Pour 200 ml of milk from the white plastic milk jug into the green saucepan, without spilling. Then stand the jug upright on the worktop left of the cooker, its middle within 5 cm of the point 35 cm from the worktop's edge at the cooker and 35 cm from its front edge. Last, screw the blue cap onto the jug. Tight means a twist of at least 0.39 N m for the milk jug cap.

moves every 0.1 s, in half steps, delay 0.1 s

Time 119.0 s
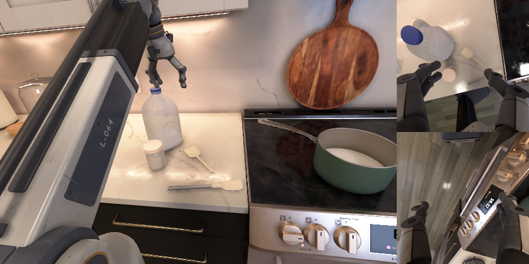C531 R609581283500600500466500594126t500425646i512574647m488574647e589525269 L477546408511597522590500456081t500549645i512451647m488452647e466499373

L519494471
L507496484
hold
hold
hold
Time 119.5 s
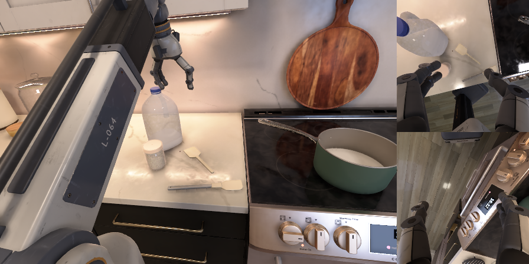C531 R609581283500600500466500594126t500425646i512574647m488574647e589525269 L481545401511597521590499456081t500549645i512452647m488452647e469498367

hold
hold
hold
hold
hold
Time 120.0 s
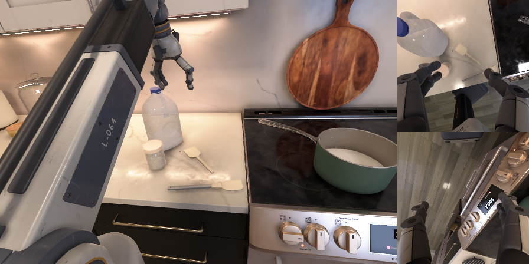C531 R609581283500600500466500594126t500425646i512574647m488574647e589525269 L481545401511597521590499456081t500549645i512452647m488452647e469498367

hold
hold
hold
hold
hold
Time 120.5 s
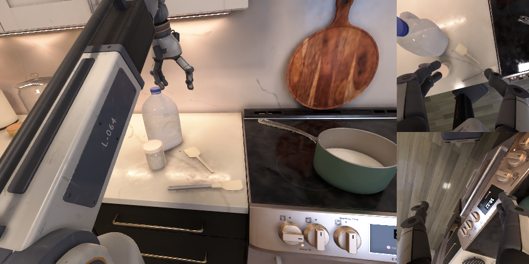C531 R609581283500600500466500594126t500425646i512574647m488574647e589525269 L481545402511597521590499456081t500549645i512452647m488452647e469498367

hold
hold
hold
hold
hold
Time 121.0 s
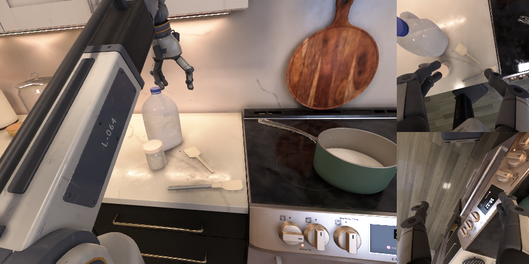C531 R609581283500600500466500594126t500425646i512574647m488574647e589525269 L481545401511597521590499456081t500549645i512452647m488452647e469498367

done
